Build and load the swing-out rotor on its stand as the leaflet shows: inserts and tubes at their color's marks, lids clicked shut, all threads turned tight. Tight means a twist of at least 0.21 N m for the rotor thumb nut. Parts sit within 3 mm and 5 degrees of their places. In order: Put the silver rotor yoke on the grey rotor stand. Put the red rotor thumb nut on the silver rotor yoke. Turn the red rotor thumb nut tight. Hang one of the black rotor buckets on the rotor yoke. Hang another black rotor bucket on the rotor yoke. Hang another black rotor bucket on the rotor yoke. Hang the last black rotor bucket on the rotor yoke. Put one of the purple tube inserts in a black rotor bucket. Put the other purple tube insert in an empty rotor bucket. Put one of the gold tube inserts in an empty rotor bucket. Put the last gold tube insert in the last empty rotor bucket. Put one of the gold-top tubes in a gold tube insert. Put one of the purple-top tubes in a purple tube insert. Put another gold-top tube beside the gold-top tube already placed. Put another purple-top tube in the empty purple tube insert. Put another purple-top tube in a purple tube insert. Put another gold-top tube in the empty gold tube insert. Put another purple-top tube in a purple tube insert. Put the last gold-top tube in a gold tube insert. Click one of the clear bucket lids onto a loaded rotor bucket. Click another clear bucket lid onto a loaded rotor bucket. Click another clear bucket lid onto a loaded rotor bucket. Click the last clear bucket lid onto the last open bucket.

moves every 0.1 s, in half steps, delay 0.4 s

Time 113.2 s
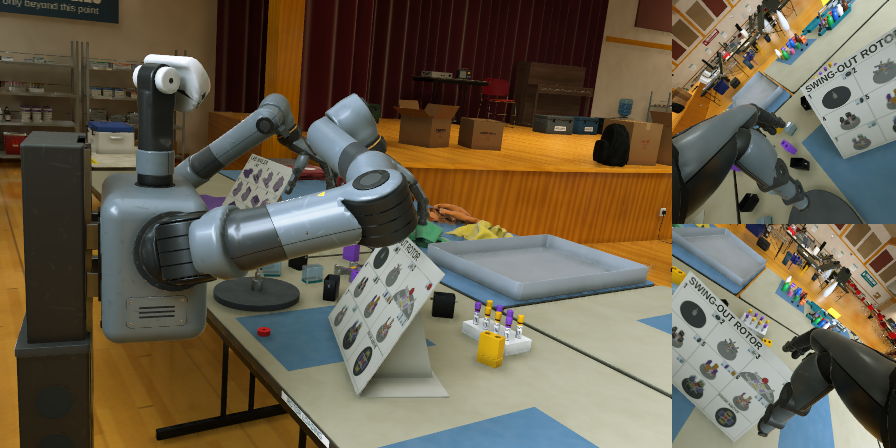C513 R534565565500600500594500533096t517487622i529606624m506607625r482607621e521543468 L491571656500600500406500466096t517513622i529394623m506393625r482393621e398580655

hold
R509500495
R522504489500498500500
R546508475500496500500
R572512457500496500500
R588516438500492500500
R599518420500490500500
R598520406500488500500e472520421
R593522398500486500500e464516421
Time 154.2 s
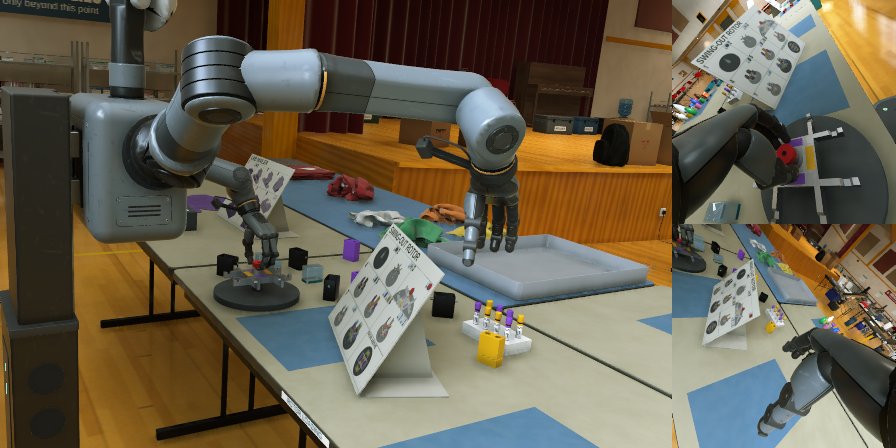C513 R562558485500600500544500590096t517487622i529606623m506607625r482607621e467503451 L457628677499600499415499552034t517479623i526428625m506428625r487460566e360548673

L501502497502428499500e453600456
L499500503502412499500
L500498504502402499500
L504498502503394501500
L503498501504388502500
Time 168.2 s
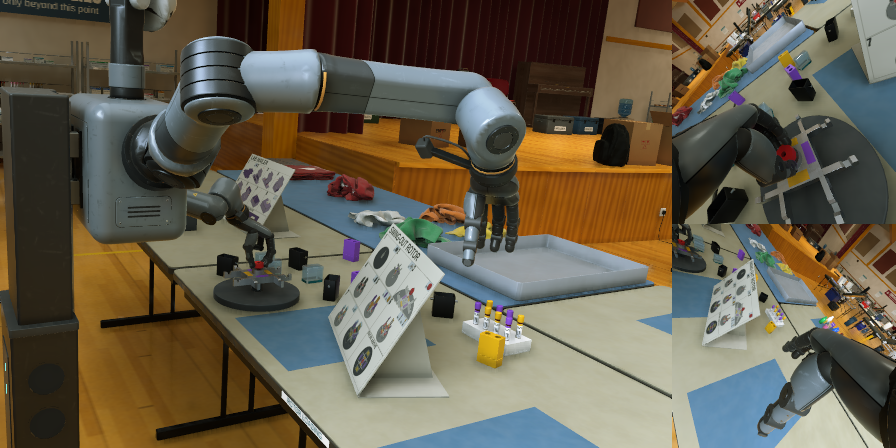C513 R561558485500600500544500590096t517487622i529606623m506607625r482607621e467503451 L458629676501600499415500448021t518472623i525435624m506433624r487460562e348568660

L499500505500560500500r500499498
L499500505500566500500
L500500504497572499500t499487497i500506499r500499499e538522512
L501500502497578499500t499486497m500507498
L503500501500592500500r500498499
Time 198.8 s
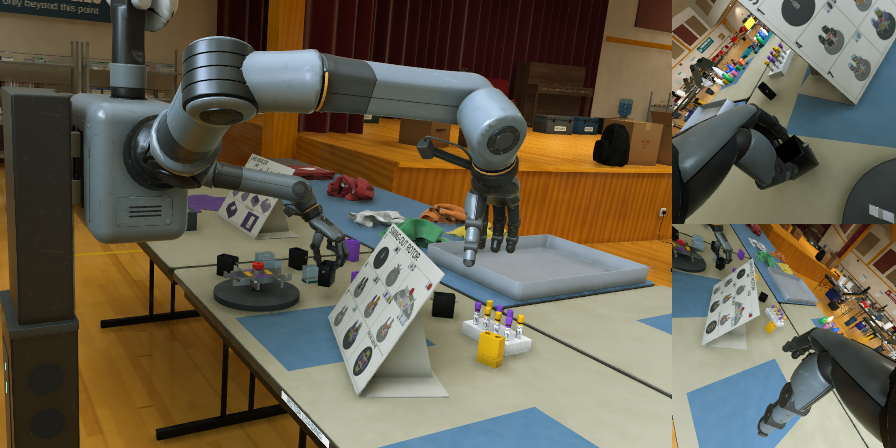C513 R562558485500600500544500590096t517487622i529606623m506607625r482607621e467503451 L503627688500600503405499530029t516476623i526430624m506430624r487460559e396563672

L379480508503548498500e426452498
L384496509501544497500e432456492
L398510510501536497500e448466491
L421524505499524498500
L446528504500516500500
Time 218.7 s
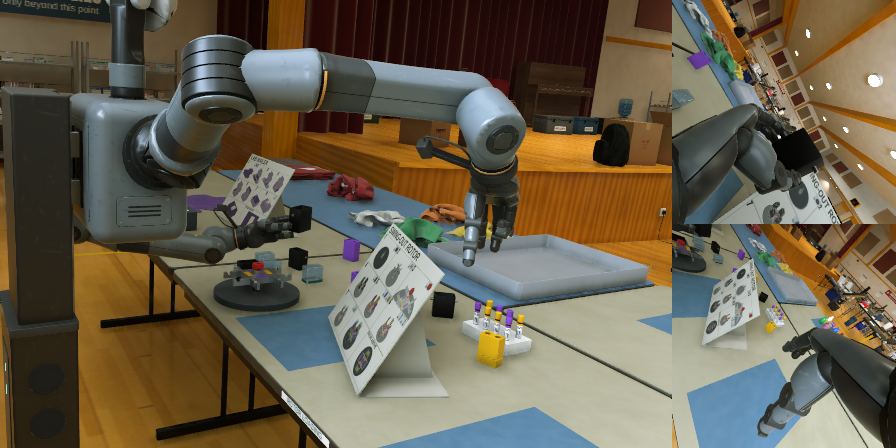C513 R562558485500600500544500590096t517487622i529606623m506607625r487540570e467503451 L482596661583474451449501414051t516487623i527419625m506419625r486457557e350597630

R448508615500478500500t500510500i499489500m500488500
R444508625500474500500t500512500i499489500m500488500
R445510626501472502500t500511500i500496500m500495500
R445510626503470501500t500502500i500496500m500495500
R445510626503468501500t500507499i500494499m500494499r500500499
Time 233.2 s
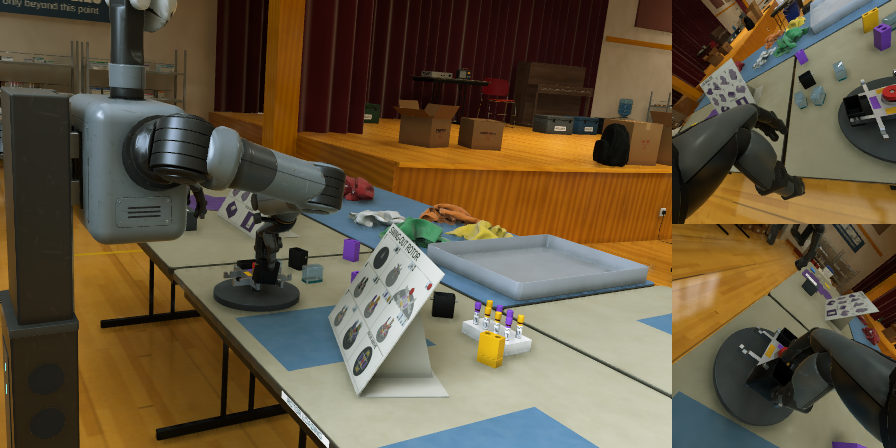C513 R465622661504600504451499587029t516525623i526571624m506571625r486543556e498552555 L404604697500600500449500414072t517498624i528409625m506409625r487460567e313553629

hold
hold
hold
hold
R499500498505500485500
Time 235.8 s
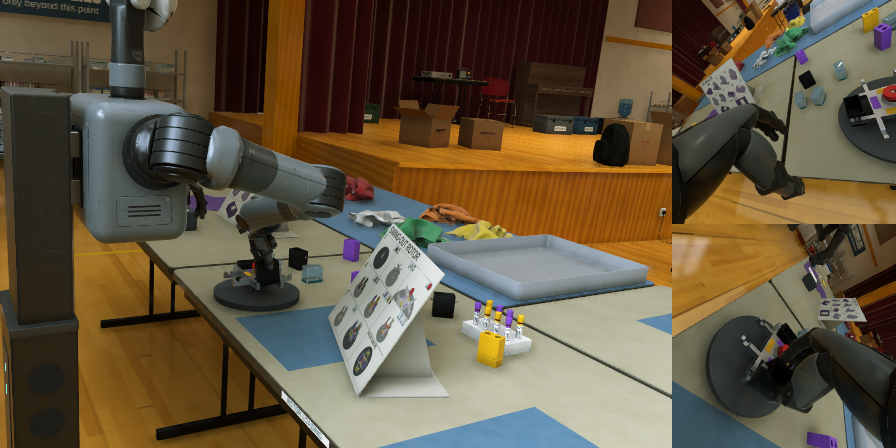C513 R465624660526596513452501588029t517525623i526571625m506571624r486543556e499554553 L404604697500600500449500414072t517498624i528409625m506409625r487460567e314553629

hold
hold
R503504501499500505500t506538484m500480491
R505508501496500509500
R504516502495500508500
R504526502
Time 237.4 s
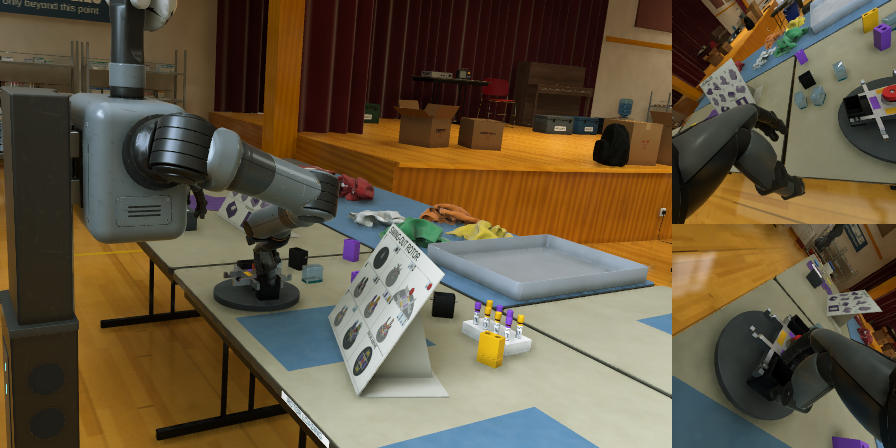C513 R467634661516598508452501588029t517525623i526571625m506571624r486543556e496557556 L404604696500600500449500414072t517498624i528409625m506409625r487460567e314553629

Ri500502500 L516496565
R501500502t500499500i500502500m500502500 L517496567500502500500
R501498502t500499499i500503500m500503500 L516500558
R501486502t501495499i501507500m500507500r500499502 L511502542
R502470499t501493499i501510500m500509500r500499505e511476498 L505502525
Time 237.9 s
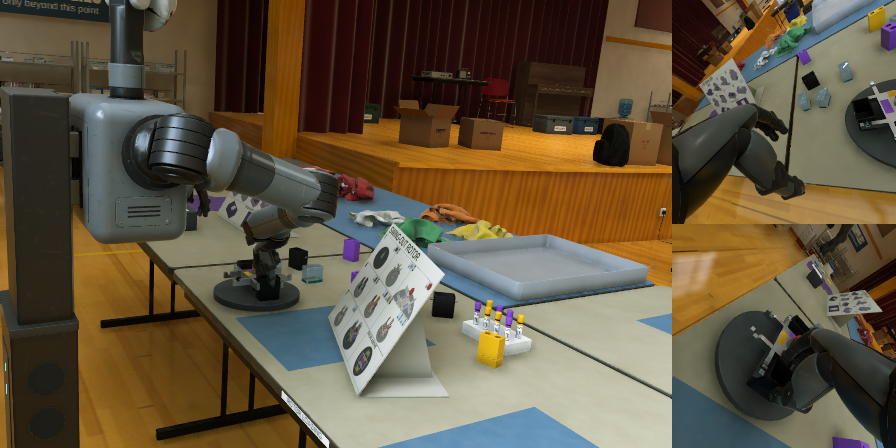C513 R467634661516598508452501588033t517522624i526571624m506571624r486543556e496557556 L406604704500600500449500414072t517498624i528409625m506409625r487460567e316557633

R510452489t500495500i501510500m500505500r500499505 L502500511
R526440477t500498501i500502501m500500501r500499505
R549428461498502504500i500497500r500499505
R568420445497502507500m500498500r500499504 L501500497
R579416437497502507500t500501500r500499503
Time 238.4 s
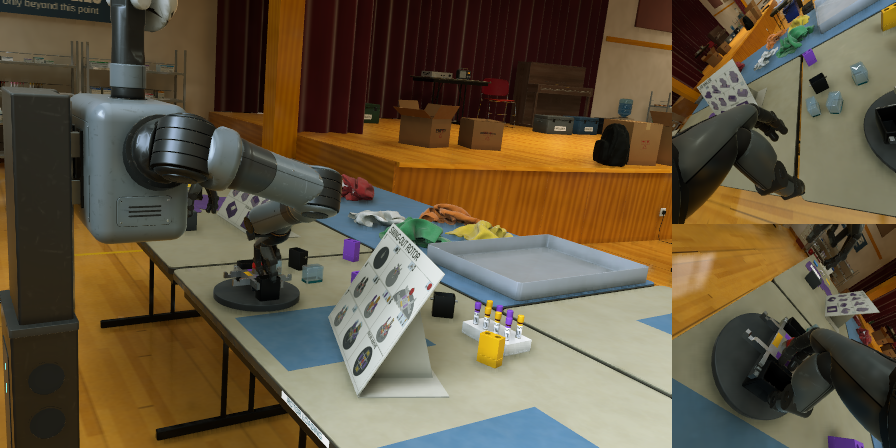C513 R467630661516598508452501588047t517516623i526579624m506579624r487542559e497555555 L409604716499600500448499414072t517498624i528409625m506409625r487460567e322557643

R584416433495502508500
R584418431495502508500r500500501e533442422
R586420430495502508500e527448421
R590422428495502508500e516458422
R590426428493502509500e511470428
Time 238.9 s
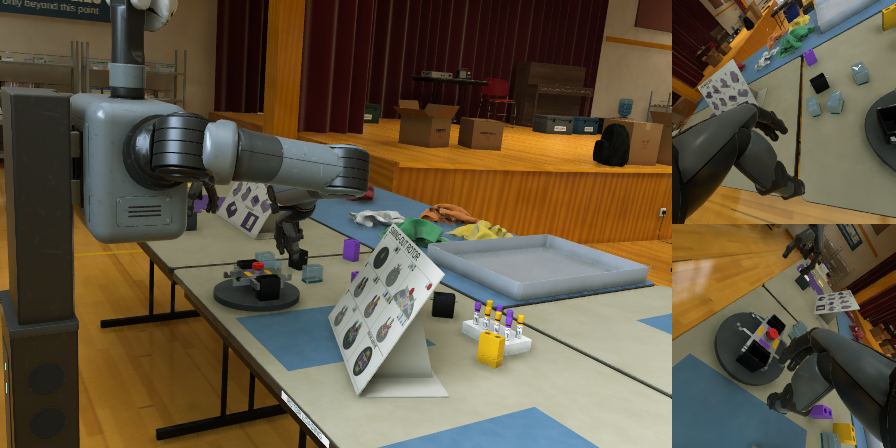C513 R485607646512599506454500589045t517516624i526578624m506578624r487540566e511539537 L409604716500600500448500414072t517498624i528409625m506409625r487460567e322557643

R593426426493502509500e505474431
R593432426495502508500e501478436
R591438427495500508500e497482441
R584448431497500507500e498486457
R572464441497502507500
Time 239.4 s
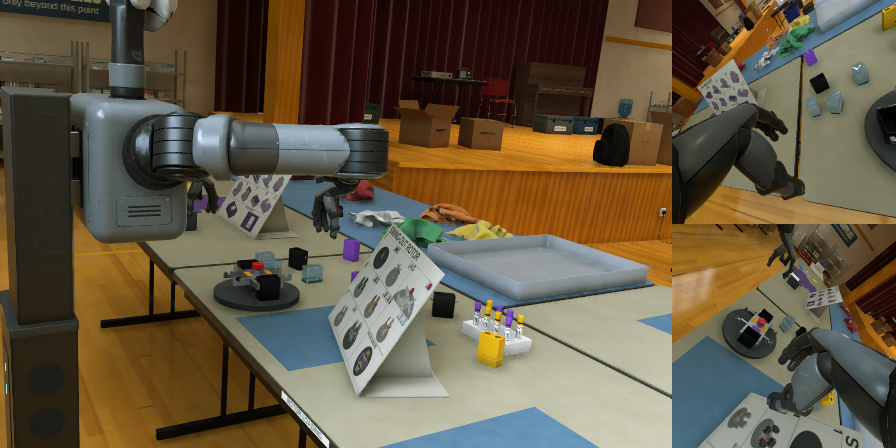C513 R506588628506600503455500589045t517516623i526578624m506578624r487540566e515529519 L409604716500600500448500414072t517498624i528409625m506409625r487460567e322557643

R562476451
R540490466
R524498478
R511500491
hold
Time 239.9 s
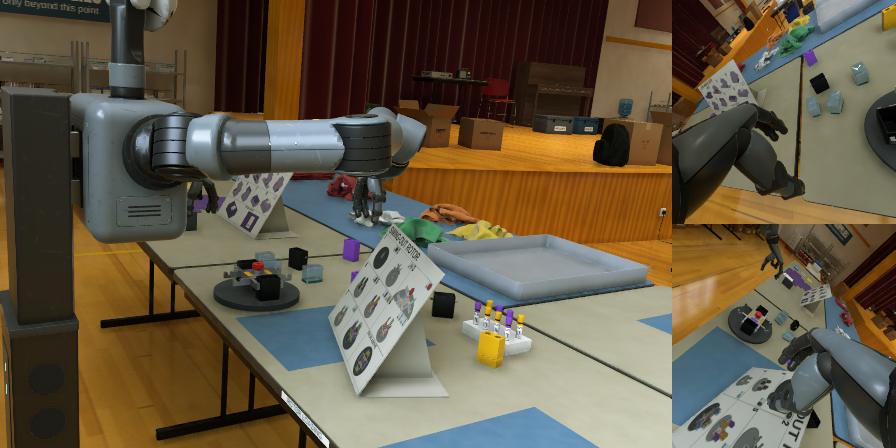C513 R528574610500600501456499590045t517516623i526578624m506578624r487540566e514525505 L409604716500600500448500414072t517498624i528409625m506409625r487460567e322557643

hold
B501500497
B504500490
R502500499 B508500478
L504500500 B513500467
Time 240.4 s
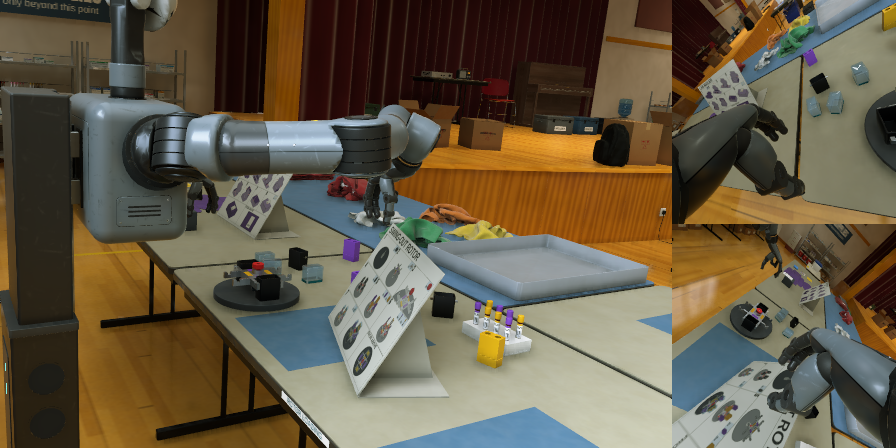C513 R533573606500600501456499590045t517516623i526578624m506578624r487540566e514525502 L409604716500600500448500414072t517498624i528409625m506409625r487460567e322557643

R508502498 L509500499 B517499458
B521499452
B524499445
R501500497 B526499439
B528499432
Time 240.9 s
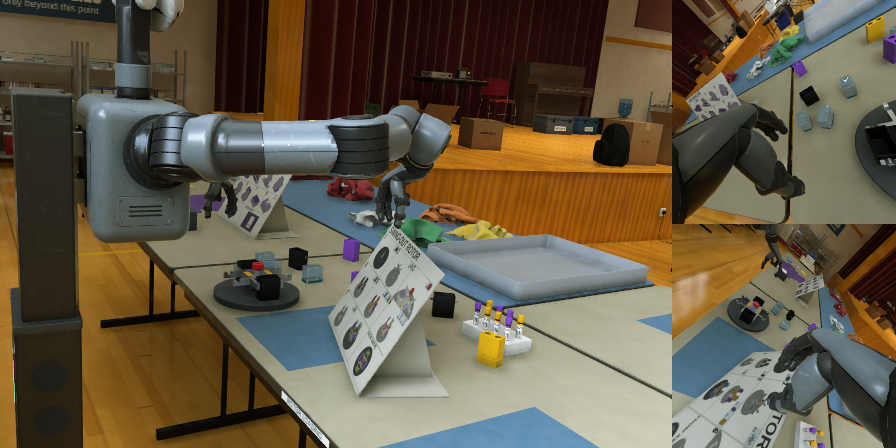C513 R542573594500600500466500594045t517516623i526578624m506578624r487540566e513525493 L432604716500600500440500420072t517498624i528409625m506409625r487460567e337557652

B529498427
L502498496 B530498424
B530498424
B529498427
B528498430
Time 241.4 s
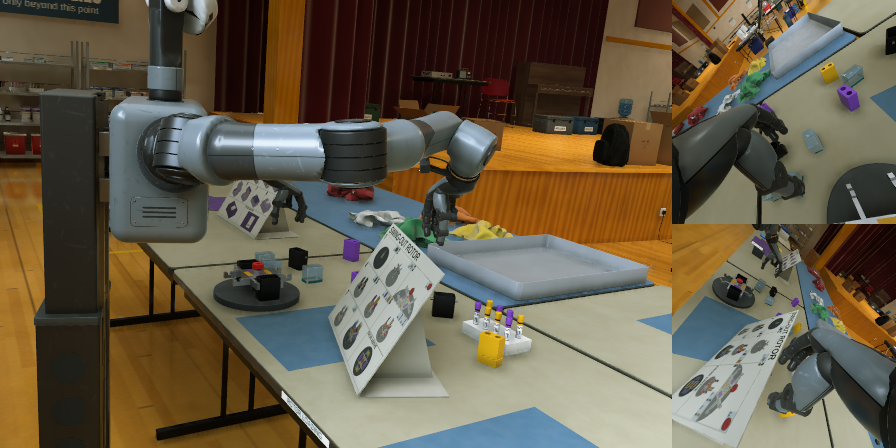C513 R561573565500600500488500599045t517516623i526578624m506578624r487540566e511525475 L480604709500600500423500436072t517498624i528409625m506409625r487460567e369557667

B526499436
B523499442
B520499449
R497498502 B516499456
L497500502 B512500468
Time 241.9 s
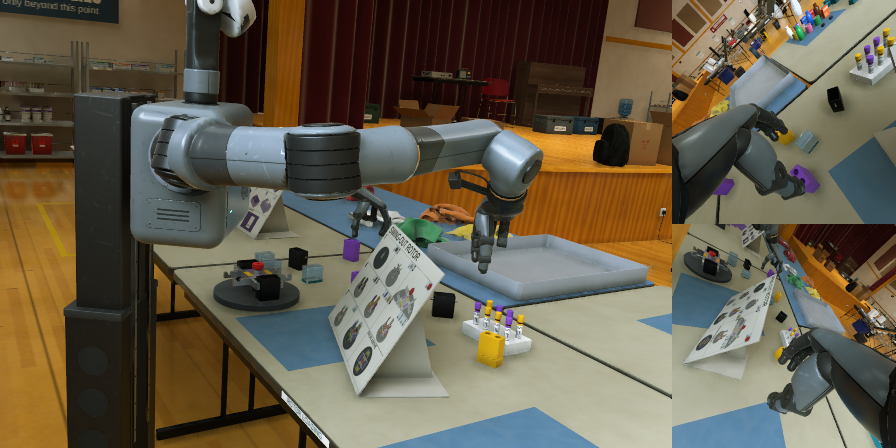C513 R575573519500600501519499598045t517516623i526578624m506578624r487540566e498525448 L542604681499600500407500462072t517498624i528409625m506409625r487460567e429557675

R498498504 B508500478
B504500488
R499498505 L496498505
hold
hold
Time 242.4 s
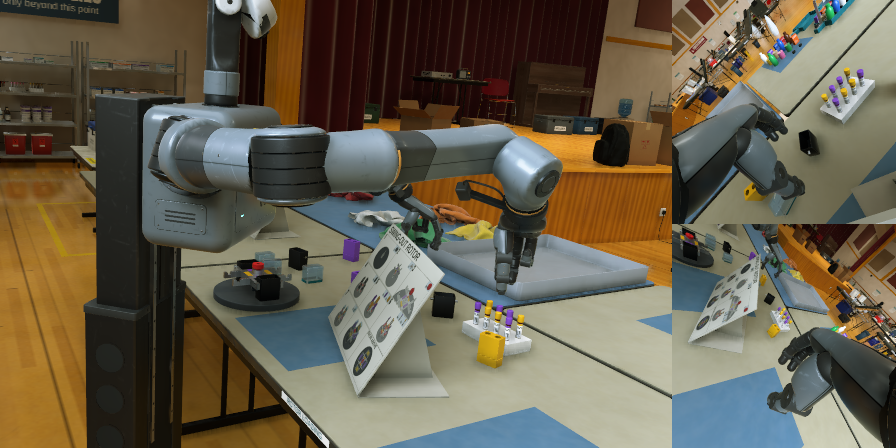C513 R577573498500600501532499595045t517516623i526578624m506578624r487540566e491525438 L567604663499600501403499475072t517498624i528409625m506409625r487460567e452557673

hold
hold
hold
hold
hold
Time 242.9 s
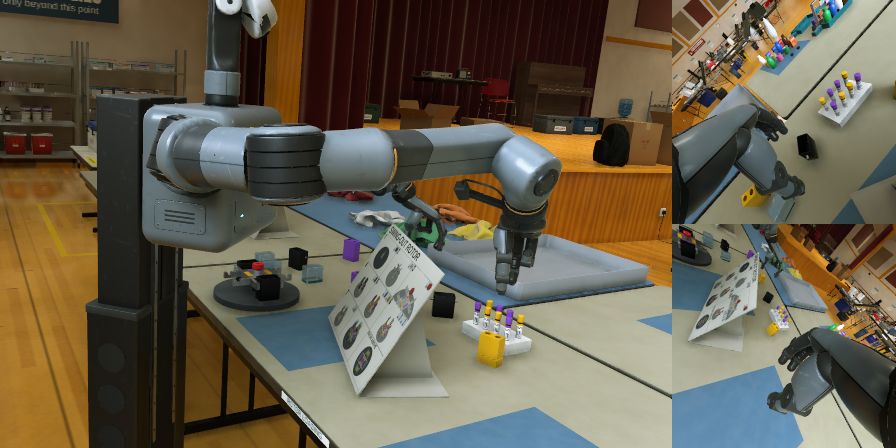C513 R576573497500600500533499594045t517516623i526578624m506578624r487540566e490525438 L568604662500600500403500477072t517498624i528409625m506409625r487460567e454557673

L508502502500508500500t500496500i500504500m500504500
L516506504503518501500t500491500i499510500m500509500
L522512505507536500500t500488500i499512500m500512500
L522518505512554500500t500497500i500502500m500502499
L519520505513568499500t501483498i499508499m500508498r500500498
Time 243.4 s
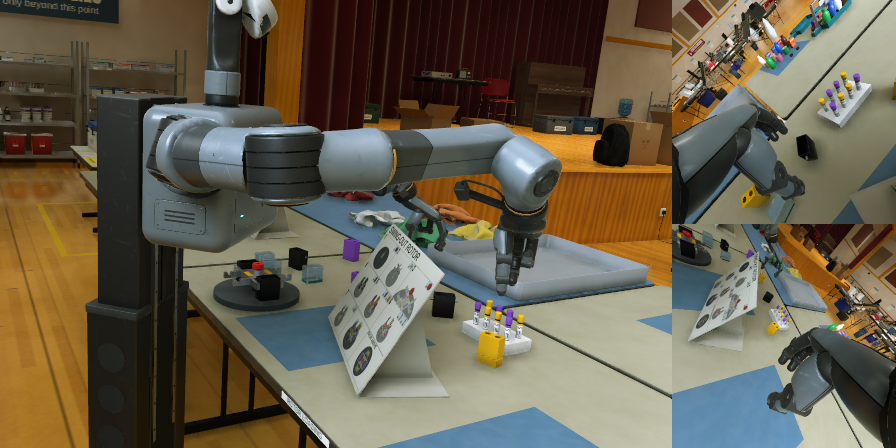C513 R576573497500600500534499594045t517516623i526578624m506578624r487540566e489525437 L569604662500600500402500479071t517497624i528410625m506410625r487460567e455556673

L514520503514578496500t500498500i500504500m500504500r500500499
L511518503514584492500t500498500r500500501
L512518504513584490500t501488498i499507499m500506499r500500499
L512518504513584490500t500501500i500499500m500499500r500500501
L512520504510586489500i500498500m500499500
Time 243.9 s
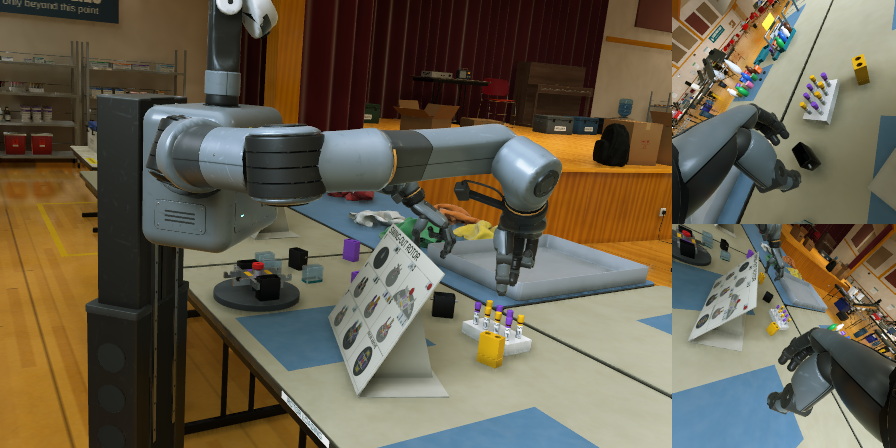C513 R576573497500600500534499594045t517516623i526578624m506578624r487540566e489525437 L574609664502599511405499532042t517481623i526423624m506422624r487460566e462549675

L510522505506586487500m500497501r500500501
L510524505505584485500
L513528506505580485500
L519534508503572486500
L528544511502546492500
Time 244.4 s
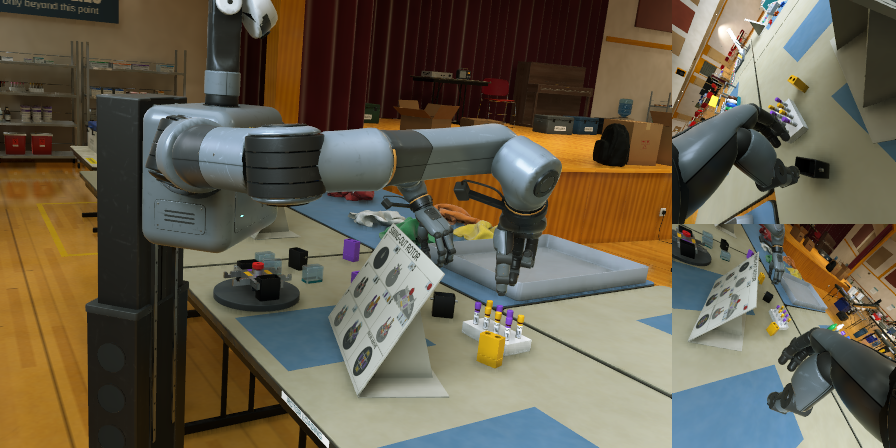C513 R576573497500600500534499594045t517516623i526578624m506578624r487540566e489525437 L577614665520597512450499586042t517482623i526423624m506423624r487460567e470552675

L532552511501518497500
L528542509
L519526505
hold
hold
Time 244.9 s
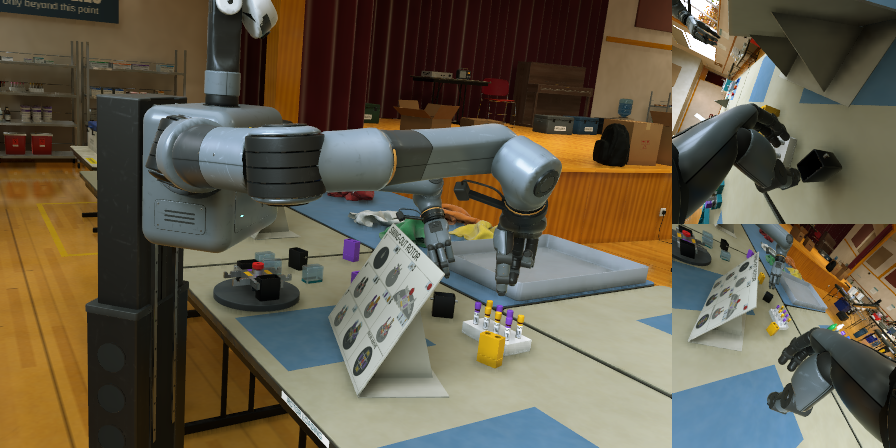C513 R576573497500600500534500594045t517516623i526578624m506578624r487540566e489525437 L584625667534594498507500600045t517484623i526423624m506423624r487460567e491563668

L498500501
hold
L500502500
L500514500500502500500
L497528499
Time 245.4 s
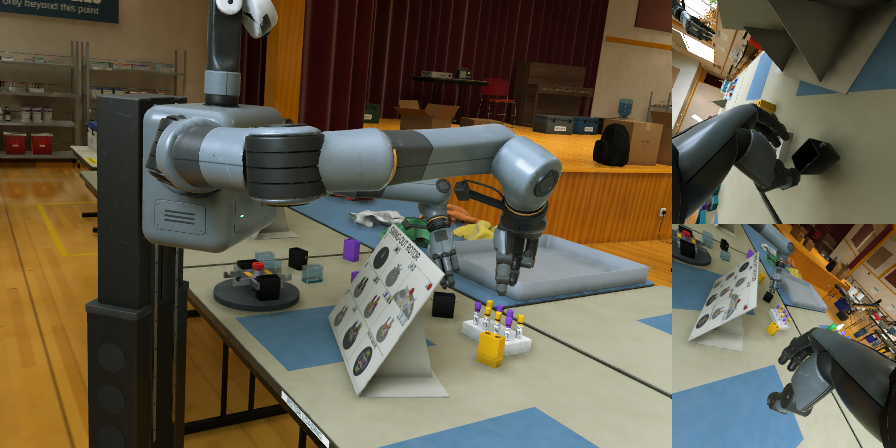C513 R576573497500600500534499594045t517516623i526578624m506578624r487540566e489525437 L587628668534594498507499600045t517484623i526423624m506423625r487460567e494565666

L497540499500502500500
L499546498
L499536498
L500522500
L500510500
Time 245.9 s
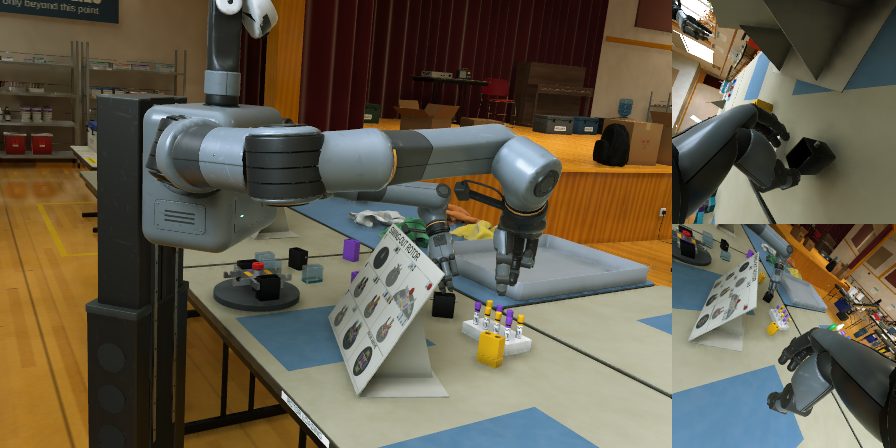C513 R576573497500600500534499594045t517516623i526578624m506578624r487540566e490525437 L586633668534594498508499600045t517484623i526423624m506423625r487460567e495566665

hold
L498500501
hold
Lt500497500i500502500m500503500
Lt500491500i499508500m500508500
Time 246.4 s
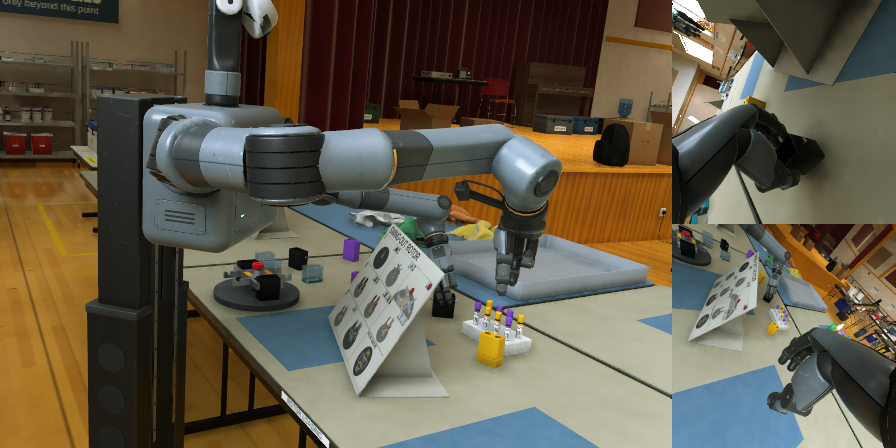C513 R576573497500600500534499594045t517516623i526578624m506578624r487540566e490525437 L586640668534594498508499600045t517484623i526423624m506423625r487460567e498569662

Lt500488500i499511500m500512500
Lt500490500i499511500m500510500
Lt501491498i500502499m500503498r500500499
Lt503474492i499508497m500509495r500500497
Lt505460484i499515495m500516492
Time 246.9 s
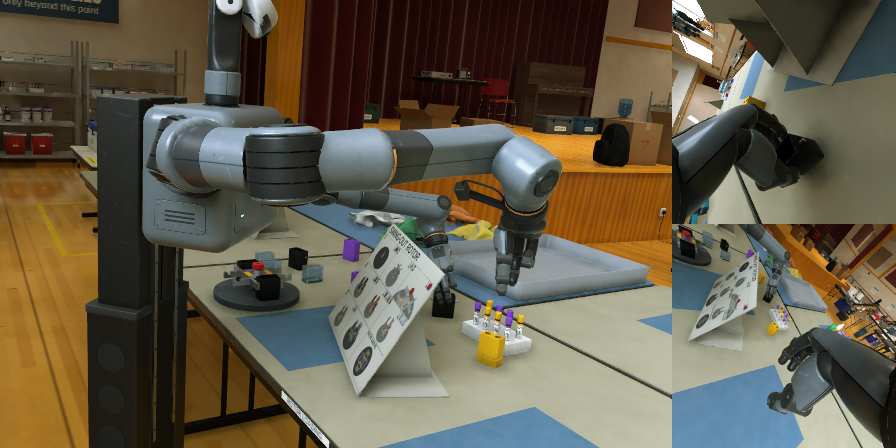C513 R576573497500600500534499594045t517516623i526578624m506578624r487540566e490525437 L586640668534594498508499600033t517478624i526429625m506429625r487460567e497569662

Lt504462484i499518494m500518492r500500497
L499496498t504461483i498522493m500522491r500500497
L499486498r500500497
L500472500500498500500r500500497e489482513
L501446502499492503500r500500497
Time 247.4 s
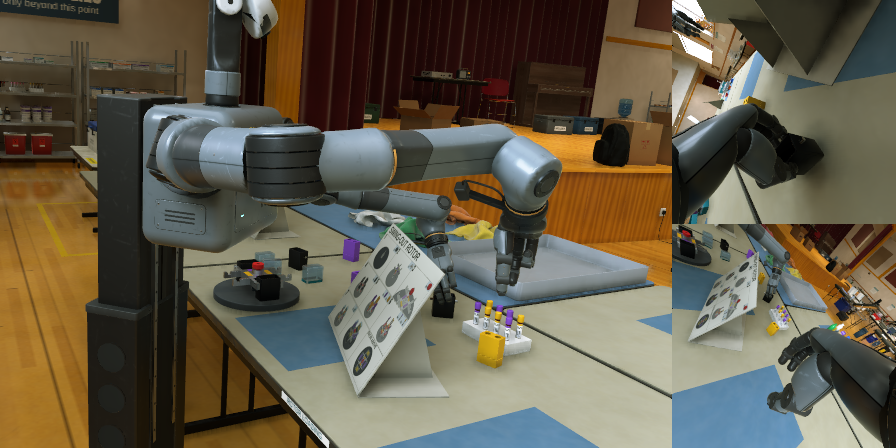C513 R576573497500600500534499594045t517516623i526578624m506578624r487540566e490525437 L586640668534594498508499600030t517475623i526428624m506429624r487460564e497569662

L499420503500484507500
L499396503501474509500t506461483r500499497
L499384503498464513500
L499380503498458515500
L501380502496454516500r500499499e475432524
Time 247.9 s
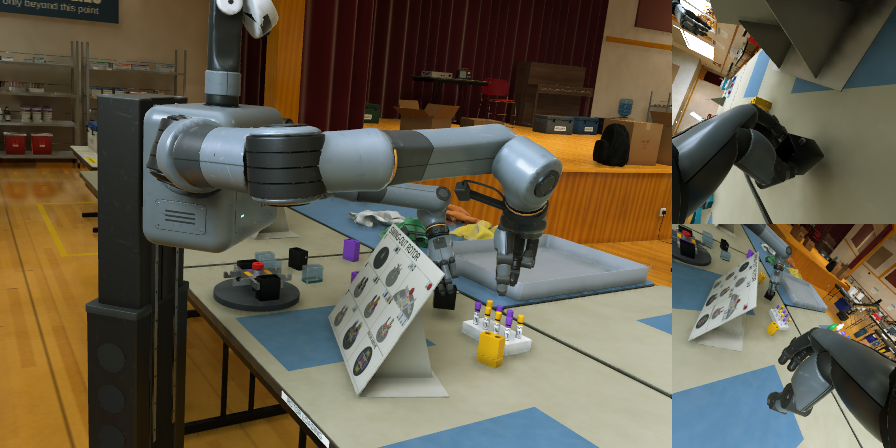C513 R576573497500600500534500594045t517516623i526578624m506578624r487540566e490525437 L586629668531595500502499600029t516475623i526429624m506429624r487460559e494564666

L502380503494452517500e481430519
L503380505491452517500e484436512
L501378506490452515500e486442508
L500380504490454515500
L500384507491458512500
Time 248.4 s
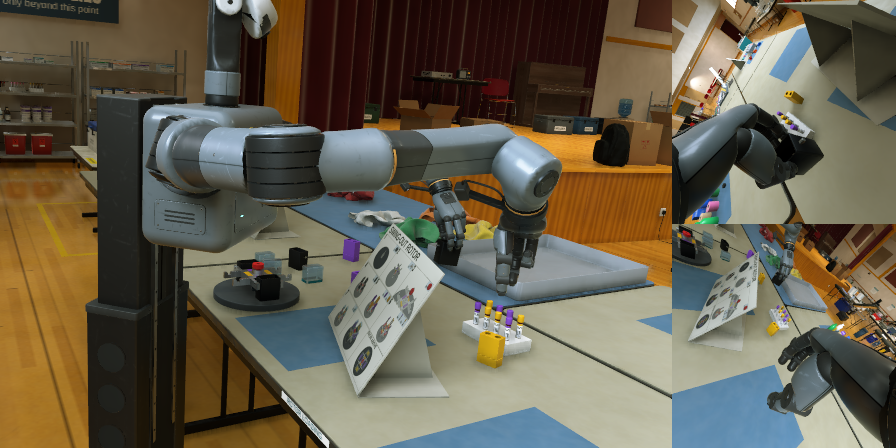C513 R576573497500600500534499594045t517516623i526578624m506578624r487540566e490525437 L586596669516598508463499593029t516475623i526429624m506429624r487458557e486547674

L500396507492466510500
L500414507492474507500
L500432507496482505500
L499454505498490504500
L499472503498496501500e503482498
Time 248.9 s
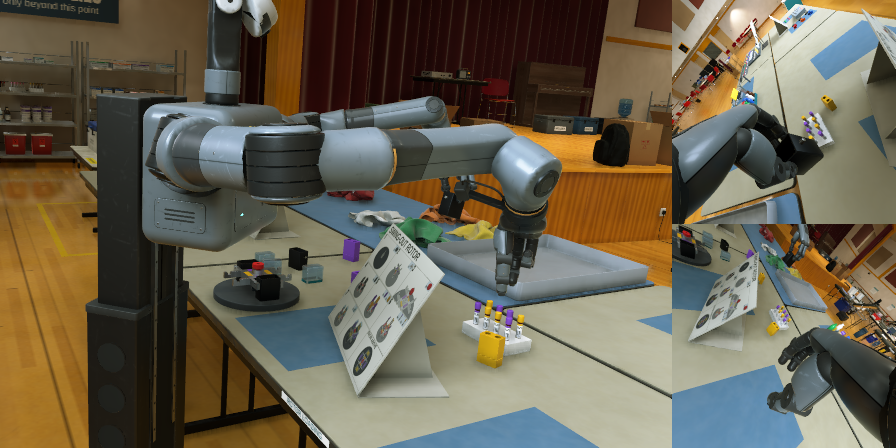C513 R576573497500600500534499594045t517516623i526578624m506578624r487540566e490525437 L586565671503600503429500571029t516475623i526429624m506429624r486458557e484534675

L498488501500498500500
L500496500
hold
hold
hold
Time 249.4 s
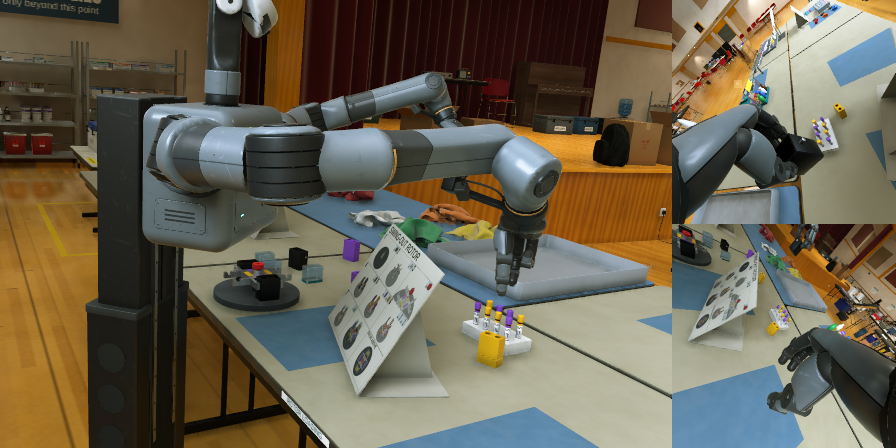C513 R576573497500600500534499594045t517516623i526578624m506578624r487540566e490525437 L586554672500600500423500564029t516475623i526429624m506429624r486458557e485530674

B497500497
B491500490
B485500481
B479501472
R493496497 L493494497 B473501465
B467501459
